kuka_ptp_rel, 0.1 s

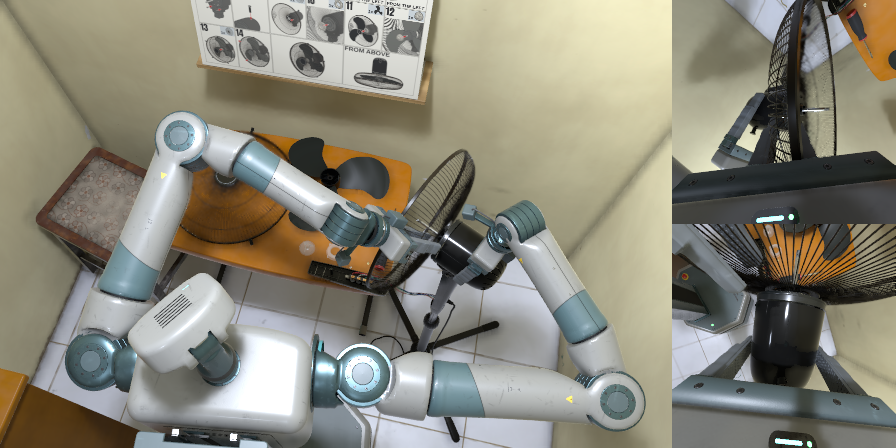R joints 98 95 -79 128 -76 94 -20, 382 -476 983, 12 15 -98, 82 -57 1, 108. L joints 111 -12 -89 108 -110 53 88, 382 -366 1059, 21 -67 -71, 76 57 -30, 24. Torso joints 626. Base. Camera -163 -246 2259, 43 6 -90, 8 -100 -3

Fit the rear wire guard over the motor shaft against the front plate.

R: PTP_REL {A1 0.03, A2 -0.03, A3 0.04, A4 -0.02, A5 0.04, A6 0.06, A7 0.02}
R: GRIP(97.7)
L: PTP_REL {A1 0.08, A2 0.01, A3 0.00, A4 -0.02, A5 0.08, A6 -0.05, A7 -0.02}
L: GRIP(0.5)
